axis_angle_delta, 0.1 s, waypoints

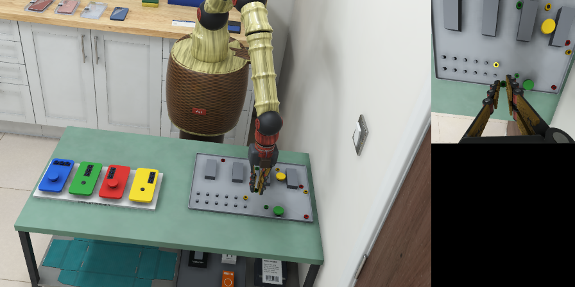R 646 283 104, 0 1 -100, -26 97 1, 15. Base. Camera 1852 207 1220, -78 -6 -62, -14 99 9

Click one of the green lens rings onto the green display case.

position: 0.0 -3.4 0.0; rotation: -0.15 -0.10 0.98 2.5; gripper: 0.0
base: 0.1 -0.1 0.0
